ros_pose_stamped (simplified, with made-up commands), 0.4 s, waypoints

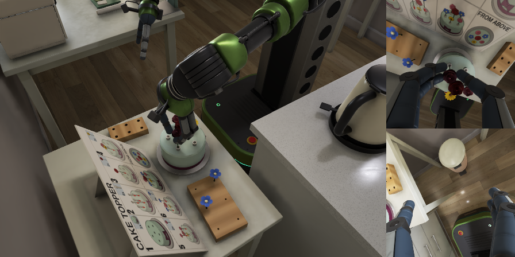R 513 -112 108, 36 13 -92, -36 -89 -27, 126, tips 0 -75 146, 12 74 147, -12 74 147. L 618 296 144, 8 1 -100, 31 -95 1, 18, tips 0 19 145, 12 -14 145, -12 -18 146. Base. Camera 830 725 730, -34 -55 -77, -85 53 0
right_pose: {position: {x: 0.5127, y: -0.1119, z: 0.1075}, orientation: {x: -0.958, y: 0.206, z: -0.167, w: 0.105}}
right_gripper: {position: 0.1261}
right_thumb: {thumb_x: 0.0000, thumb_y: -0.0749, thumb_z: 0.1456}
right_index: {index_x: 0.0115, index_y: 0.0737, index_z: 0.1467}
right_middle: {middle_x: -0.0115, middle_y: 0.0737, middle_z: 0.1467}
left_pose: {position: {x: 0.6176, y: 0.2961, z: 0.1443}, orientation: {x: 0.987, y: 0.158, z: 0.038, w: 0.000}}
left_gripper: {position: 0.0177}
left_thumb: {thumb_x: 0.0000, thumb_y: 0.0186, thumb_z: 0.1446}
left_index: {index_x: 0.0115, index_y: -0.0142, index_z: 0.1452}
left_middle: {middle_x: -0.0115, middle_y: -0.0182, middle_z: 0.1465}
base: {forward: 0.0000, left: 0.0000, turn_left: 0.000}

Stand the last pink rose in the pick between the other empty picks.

right_pose: {position: {x: 0.5127, y: -0.1121, z: 0.1075}, orientation: {x: -0.958, y: 0.206, z: -0.167, w: 0.106}}
right_index: {index_x: 0.0115, index_y: 0.0736, index_z: 0.1468}
right_middle: {middle_x: -0.0115, middle_y: 0.0736, middle_z: 0.1468}
left_pose: {position: {x: 0.6169, y: 0.2959, z: 0.1199}, orientation: {x: 0.987, y: 0.158, z: 0.039, w: 0.000}}
left_gripper: {position: 0.0030}
left_thumb: {thumb_x: 0.0000, thumb_y: 0.0140, thumb_z: 0.1433}
left_index: {index_x: 0.0115, index_y: -0.0146, index_z: 0.1452}
left_middle: {middle_x: -0.0115, middle_y: -0.0112, middle_z: 0.1444}
base: {forward: 0.0000, left: 0.0001, turn_left: 0.000}
